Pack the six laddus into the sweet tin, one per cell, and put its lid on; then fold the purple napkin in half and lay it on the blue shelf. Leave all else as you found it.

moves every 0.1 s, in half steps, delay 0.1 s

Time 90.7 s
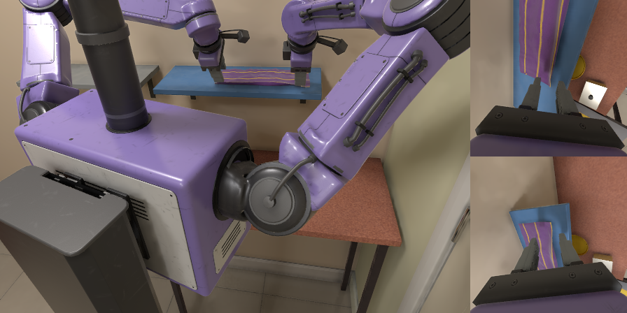C536 R539587462511583555484556419057e557526354 L483587473511583555484556419048e394528444

R489462441 L486462442
R490472457 L490472457
R495486476 L495486476
hold
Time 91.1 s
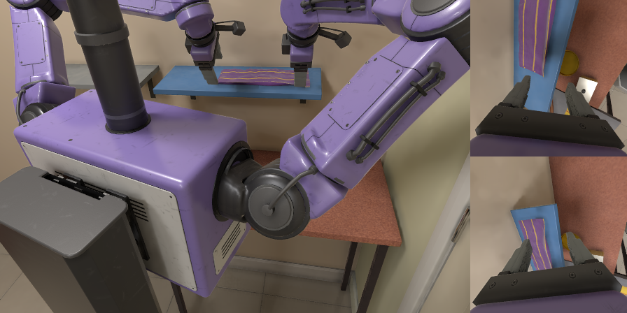C536 R537581452511583555484556419070e558524344 L481580464511582556484557419070e391525439

hold
hold
hold
hold
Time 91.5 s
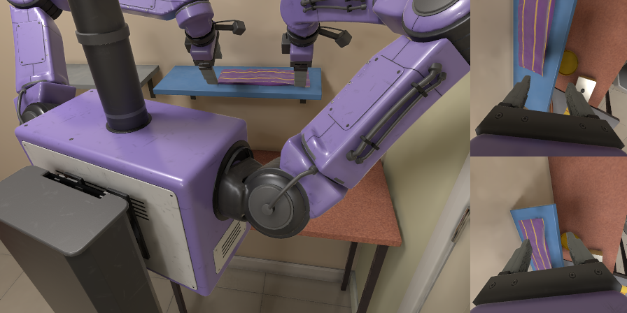C536 R537580451511583555484556419070e558524342 L481580463511583555484556419070e391524439

hold
hold
R500500500 L500500500
hold
